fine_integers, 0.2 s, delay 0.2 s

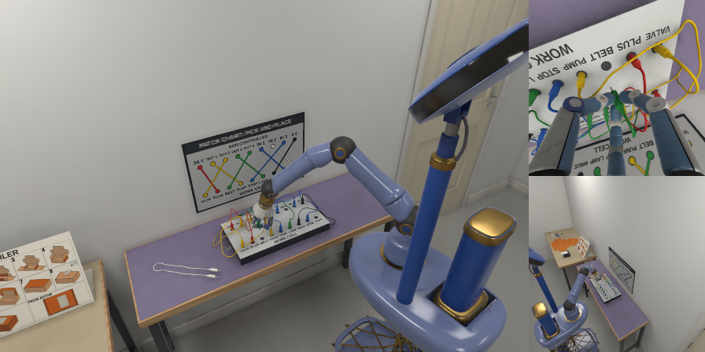R 577 300 115, 33 6 -94, 78 55 31, 10, tips 0 -12 145, 12 5 146, -12 5 146. Base. Camera -401 878 1157, 69 -44 -57, -57 -82 -6
57669,29987,11511,13426,25218,3060,960,0,-1210,14475,1188,541,14618,-1218,522,14601,0,0,0

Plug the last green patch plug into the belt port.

55907,30461,10275,15637,22456,5099,0,0,-1083,14443,396,253,14229,-551,310,14242,2,-4,-2
